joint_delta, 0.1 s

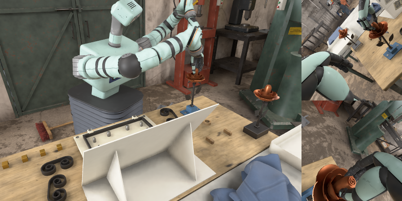R joints 114 35 -63 76 132 -83 9, 534 90 232, 0 0 -100, 10 99 0, 18, tips 12 22 104, 18 53 106, 3 52 105. L joints 120 114 -61 118 149 -100 46, 404 320 332, 0 0 -100, -91 42 0, 77, tips 13 6 104, 18 -84 105, 3 -84 105. Torso joints 138. Base. Camera 891 -830 576, -49 73 -47, 83 56 1

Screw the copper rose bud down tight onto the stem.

R556542417597367588780485t502512497i499491497m500497499 L500501500500500500499501t500501500i500499500m500500500 B500500500
